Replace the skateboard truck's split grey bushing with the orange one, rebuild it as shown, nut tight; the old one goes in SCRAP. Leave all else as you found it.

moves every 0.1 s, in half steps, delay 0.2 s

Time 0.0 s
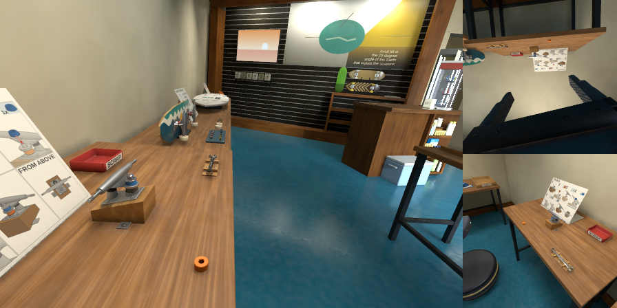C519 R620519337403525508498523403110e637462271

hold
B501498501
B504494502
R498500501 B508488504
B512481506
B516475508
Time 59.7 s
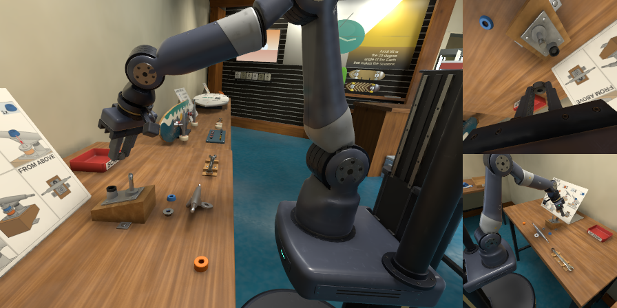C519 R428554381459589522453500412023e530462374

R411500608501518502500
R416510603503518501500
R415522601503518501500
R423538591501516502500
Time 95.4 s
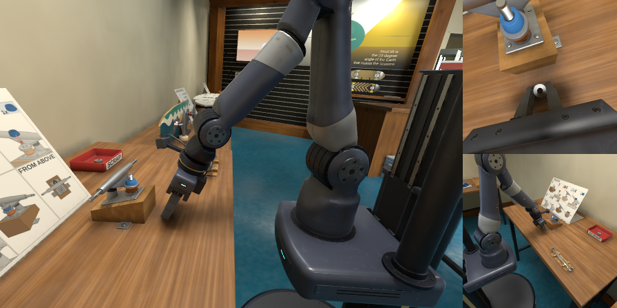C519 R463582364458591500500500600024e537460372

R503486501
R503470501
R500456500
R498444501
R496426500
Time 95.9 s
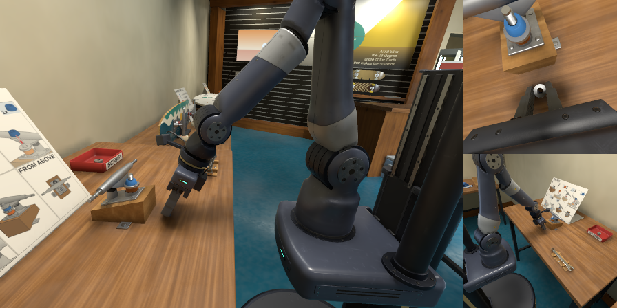C519 R463579364458591500500500600024e540459373

R489412501
R465414501
R439430502
R426464502
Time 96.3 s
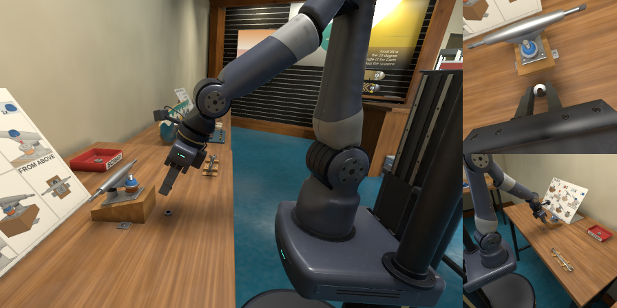C519 R462564364458591500500500600024e551457375

R424492502
R444514502
R465520501
R485512500
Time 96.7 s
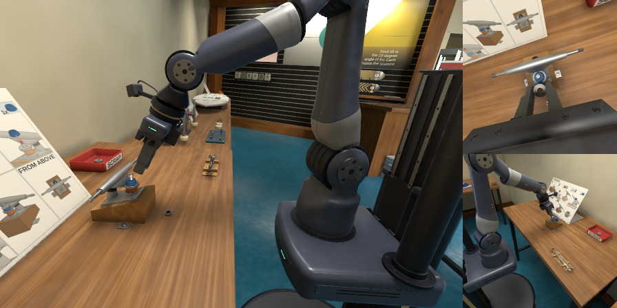C519 R446556364459591500500500600024e541459374

hold
hold
hold
R501500502
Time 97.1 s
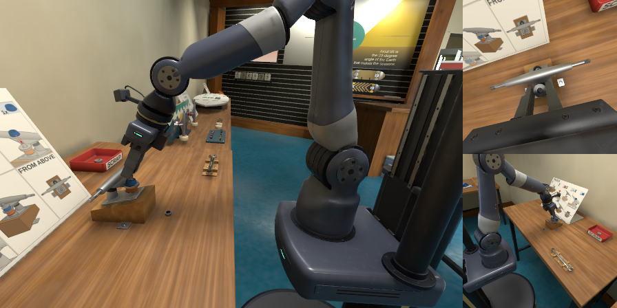C519 R443558364458591500500500600024e539460374

R501502502
R501504502
R501506502
R501506502
R503508501
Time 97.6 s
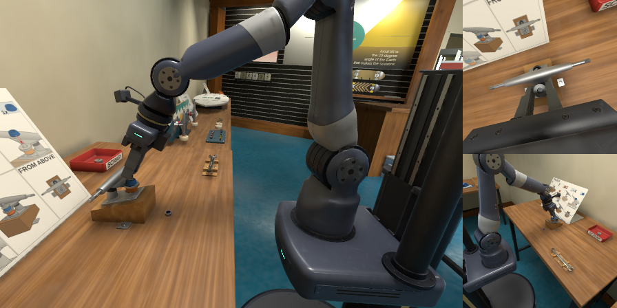C519 R443559364458591500500500600024e538460374

R503508501
R503508501
R503510501
R503510501
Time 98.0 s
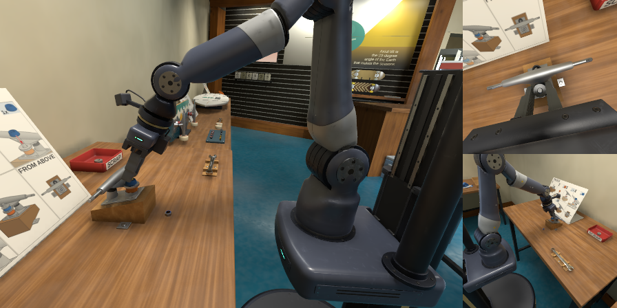C519 R443560364458591500500500600024e538460374

R503508501
hold
R503502501
hold
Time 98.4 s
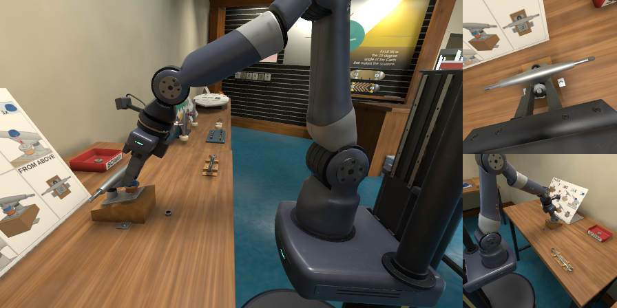C519 R443562364458591500500500600024e537460373

hold
R503500501500500500510
R503500501500500500507
hold
hold
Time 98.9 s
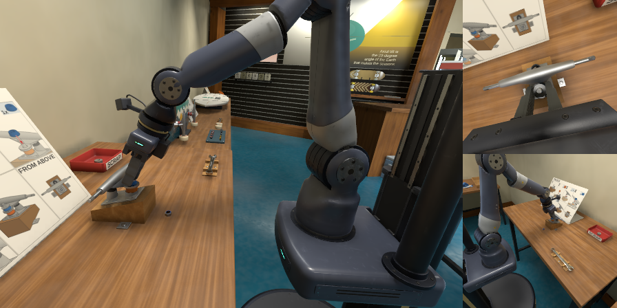C519 R443563364458591500500500600029e537460373

R500492500
R500482500
R501476502
R503474501
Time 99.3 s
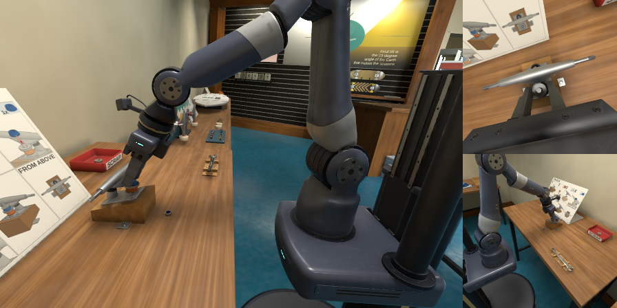C519 R443562364458591500500500600031e537460373

R514472502502494495497
R538470500507484486500
R564482501510474478500
R589504501511466471500
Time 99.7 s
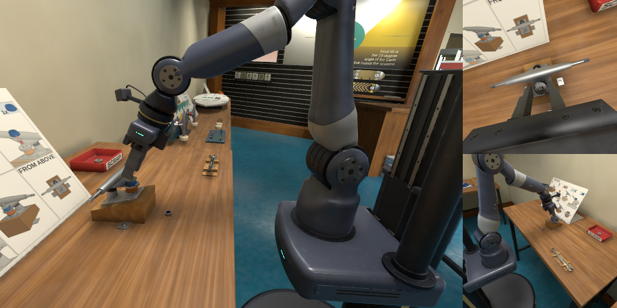C519 R444557364459591500498499600028e540459374

R585538502511462466500
R558574502509462467500
R531592501506464471500
R514586502503472474500
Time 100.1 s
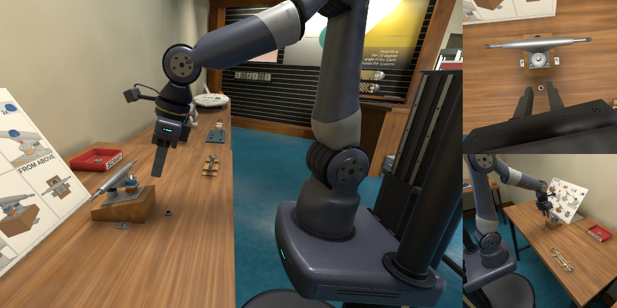C519 R461560364481598500471495595028e542459374

R507566501502480481500
R503546501501486488500
R503526501499490494500
hold
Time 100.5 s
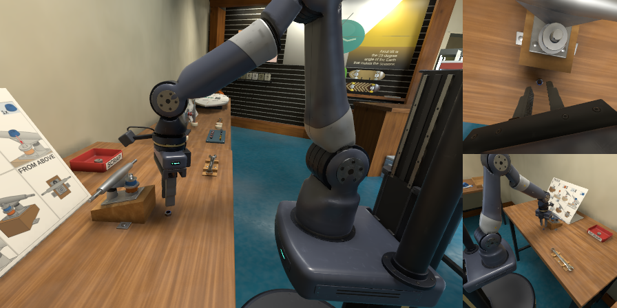C519 R464576364497600500453499588028e531462373

hold
hold
hold
R500508500500500500497
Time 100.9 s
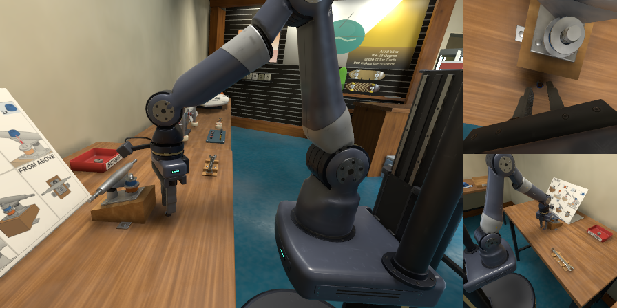C519 R464579364500600500449500586028e527464372

R497518499
R497518499
R500514500
R503508501
hold
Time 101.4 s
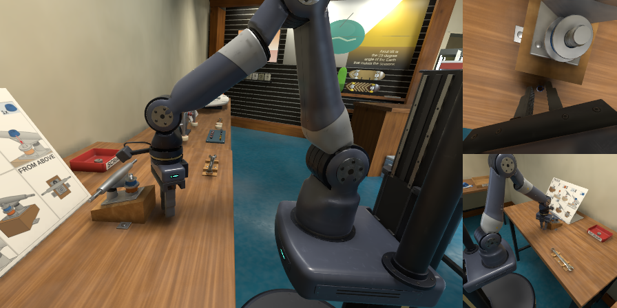C519 R464582364500600500449500586025e525465372

hold
R501500502500500500475
hold
hold
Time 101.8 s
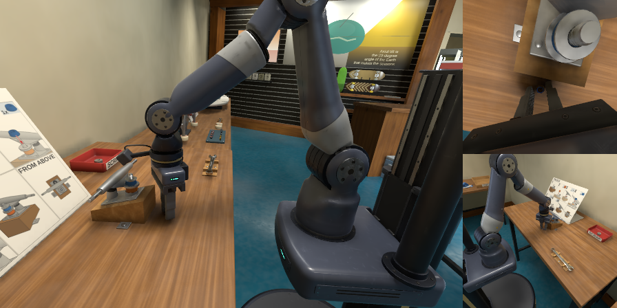C519 R464583364500600500449500586021e524465372

R500498500
hold
hold
hold
R503486501
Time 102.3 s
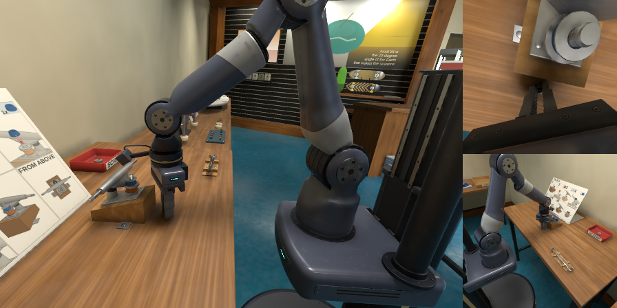C519 R464583364500600500449500586013e524465372

R503470501500496500500
R500460500500476500500
R500458500500452500500
R498452501500436500500
R498448501500430500500
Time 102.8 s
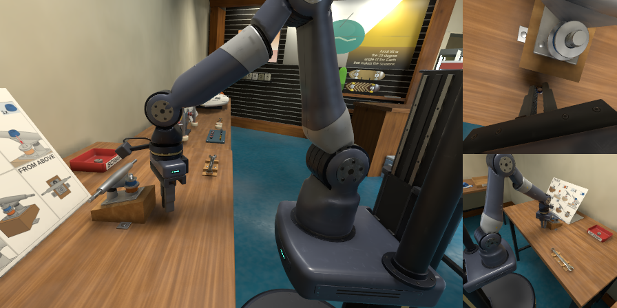C519 R464577364500600500439500579013e529463372

R498446501500428500500
R498448501500428500500
R495452503500428500500
R490456502500428500500
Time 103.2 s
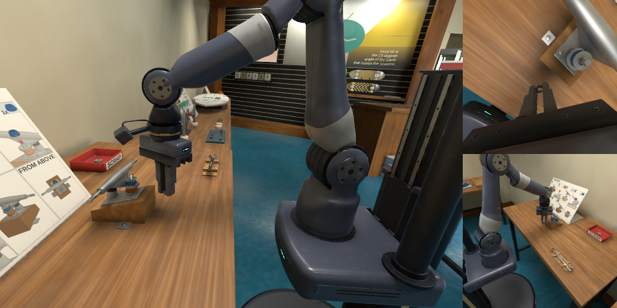C519 R463566364500600500408500538013e535461373

R483460501500426500500
R478468501500428500500
R472476502500428500500
R466482503500428500500
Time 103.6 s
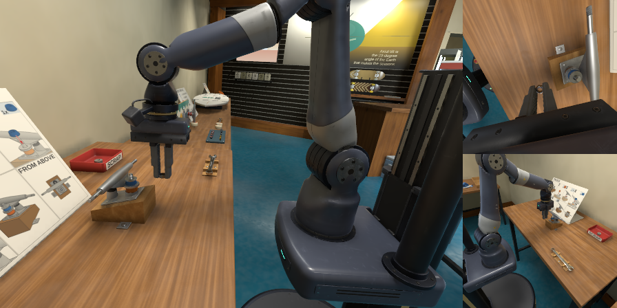C519 R460557364500600500401500484013e536460373

R459488502500428500500
R454496501500428500500
R454502501501428502500
R457508502501428502500
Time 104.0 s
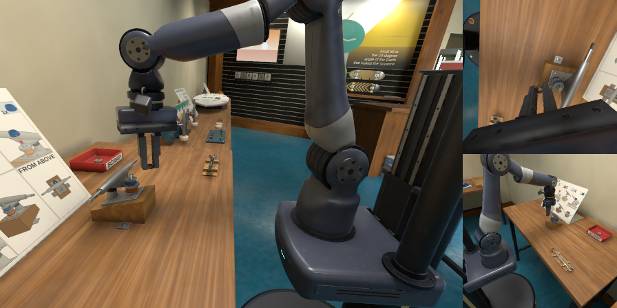C519 R453554364501600500419500441013e531462373

R470514501500438500500
R482518500500450500500
R494510501498470501500
hold
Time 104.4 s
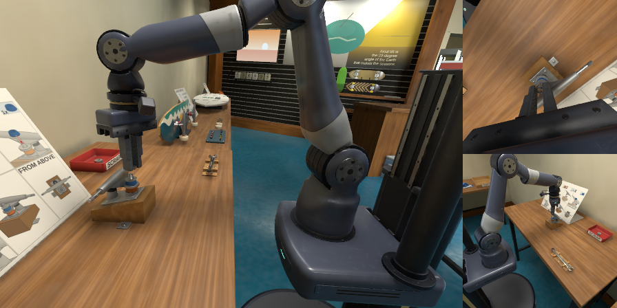C519 R444556364501600500463501407013e522466373

hold
hold
hold
R500500500
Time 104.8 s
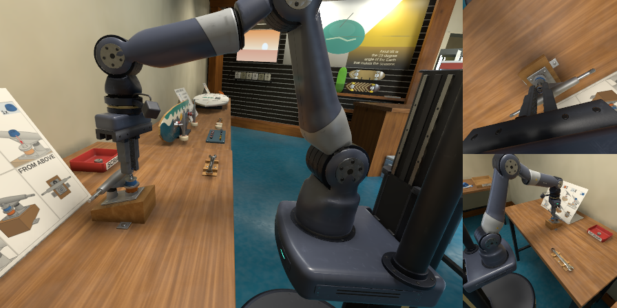C519 R443557364501600500471500404013e522466373

R500502500
R503506501
R503508501
R501510502
R501508502
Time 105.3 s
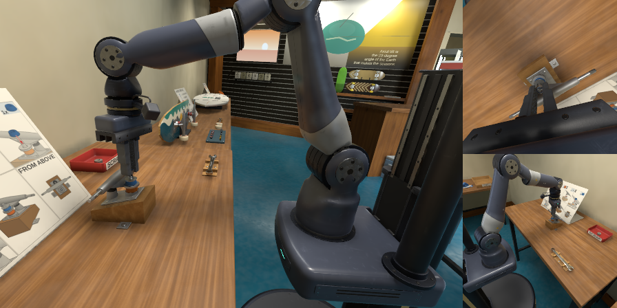C519 R444558364501600500471500404013e521467373

R503504501
hold
hold
R501500502501546502500
R501500502501594502500
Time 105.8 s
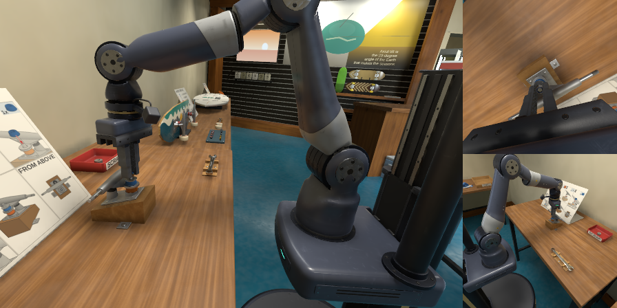C519 R444559364501600500471500404013e521467373

R501500502500610500500
R503500501500612500500
R503500501500612500500
R503500501500612500500
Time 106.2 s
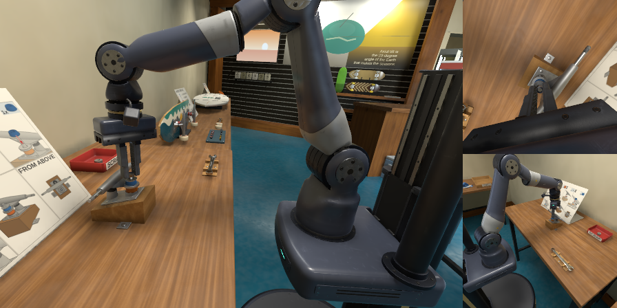C519 R443559364500600500419500442013e521467373

R503500501500612500500
R503500501500610500500
R503500501500612500500
R503500501500612500500
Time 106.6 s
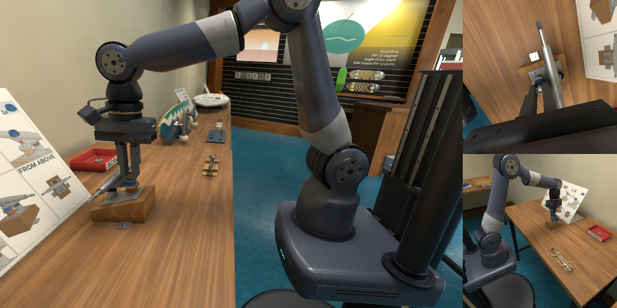C519 R443560364500600500401500511013e521467373

R503500501497612499500
R503500501497610499500
R503498501500610500500
R503498501500612500500
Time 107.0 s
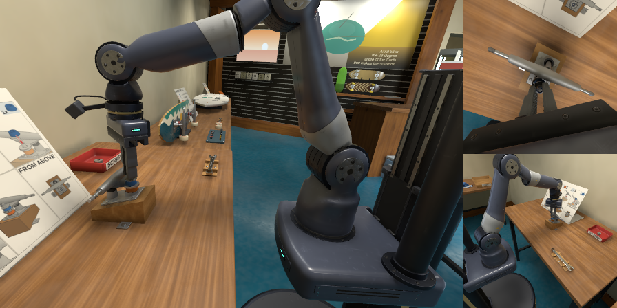C519 R443560364500600500442500582013e521467373

R503498501500612500500
R503500501500612500500
R503498501498612501500
R503498501498612501500
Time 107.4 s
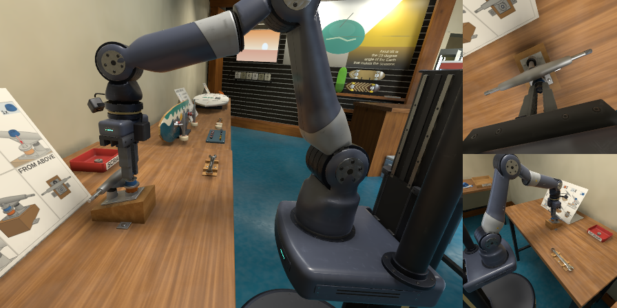C519 R443560364500600500522500598013e521467372

R503498501498612501500
R502500499500612500500
R502500499500612500500
R502498499498612501500
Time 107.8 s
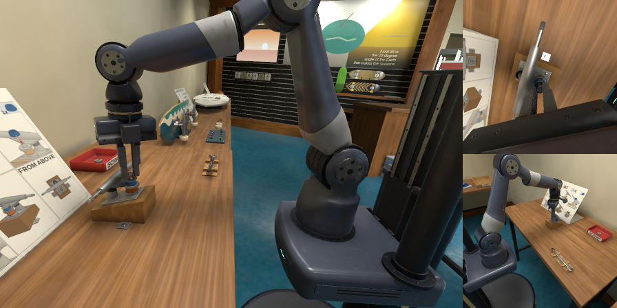C519 R443560365500600500587500549013e521467373

R502498499498612501500
R502500499498612501500
R502498499500610500500
R502498499500602500500
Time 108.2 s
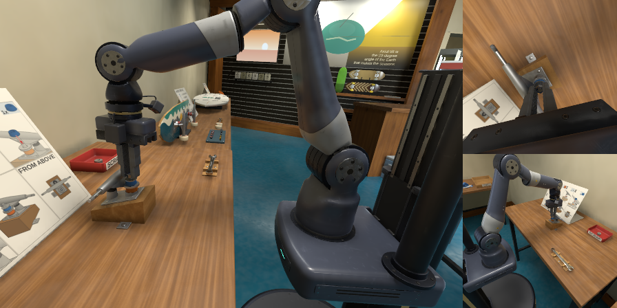C519 R443560365500600500595500468013e521467373

R502498499500566500500
hold
hold
hold
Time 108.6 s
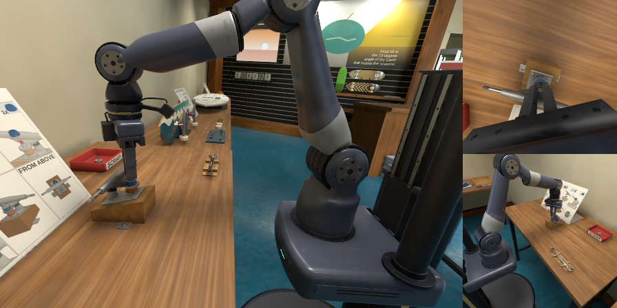C519 R443560365500600500552500415013e521467372

R502498499498500501510
R502498499498500501505
hold
R501500502
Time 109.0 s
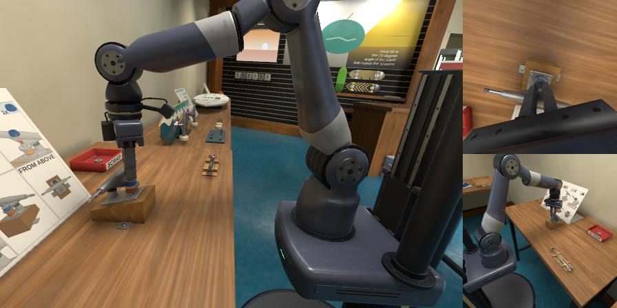C519 R444560364500600500550500414022e521467373

R501500502500472500500
R501498502500428500500
R501498502501396502500
R503500501501386502500
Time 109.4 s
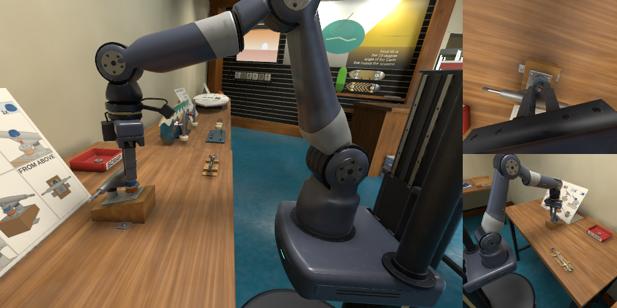C519 R443560364500600500557500418018e521467373

R503500501500384500500
R501498502500386500500
R501498502500384500500
R503498501500384500500
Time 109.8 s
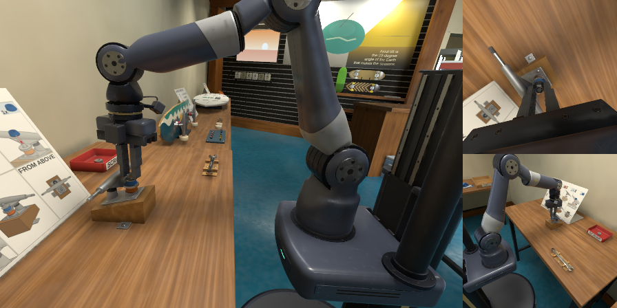C519 R444560364500600500600500496018e521467373

R500500500500384500500
R500500500500386500500
R501498502500384500500
R503498501500382500500
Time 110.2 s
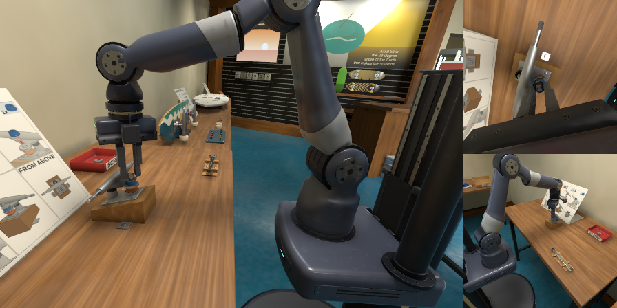C519 R443560364500600500568500573018e521467373

R503498501500386500500
R503500501500384500500
R501500502500386500500
R501498502500386500500
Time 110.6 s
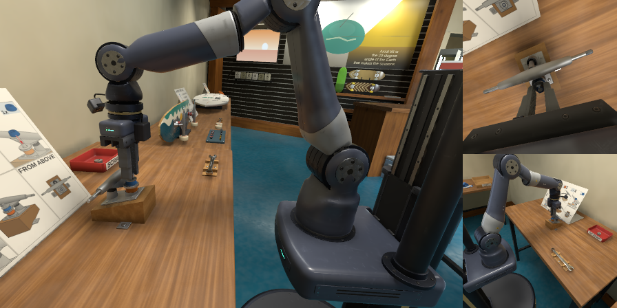C519 R443560364500600500488500599018e521467373

R503498501500386500500
R503498501501384502500
R501500502501382502500
R500498500500384500500
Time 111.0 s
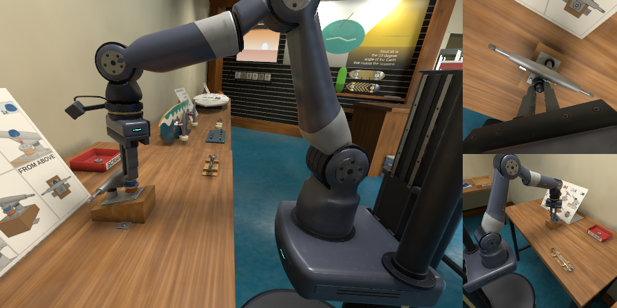C519 R444560364500600500417500556018e521467373

R500498500500384500500
R503500501500386500500
R503500501500386500500
R501500502500386500500
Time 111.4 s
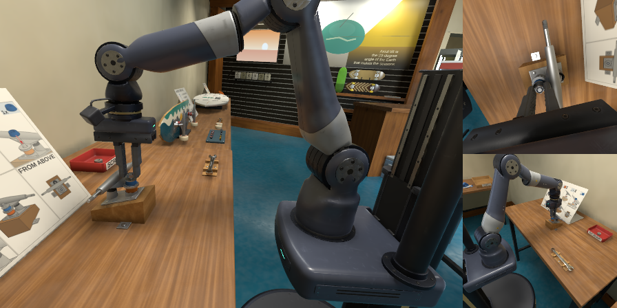C519 R443560364500600500402500482018e521467373

R501498502500408500500
R503498501500450500500
R503498501500480500482
R503498501501494502500
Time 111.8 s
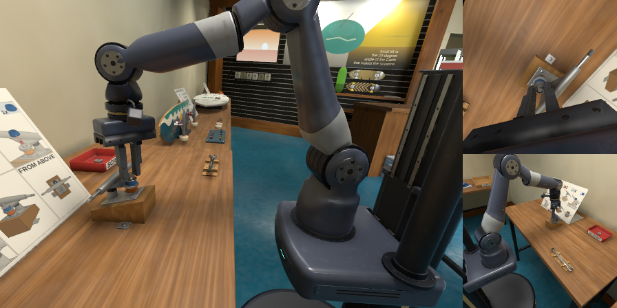C519 R443560364500600500443500418018e521467373

hold
hold
R501500502500526500500
R501500502500572500500
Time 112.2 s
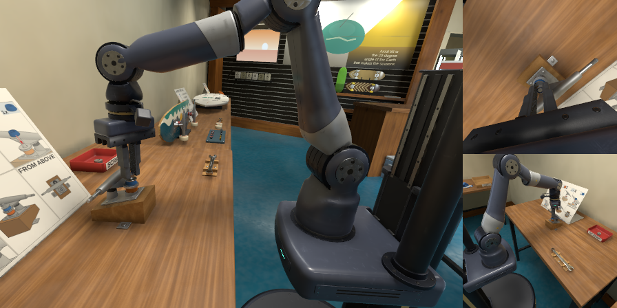C519 R444560364500600500451500413013e521467372

R501500502498606501500
R501500502498616501500
R501500502500616500500
R503500501500618500500
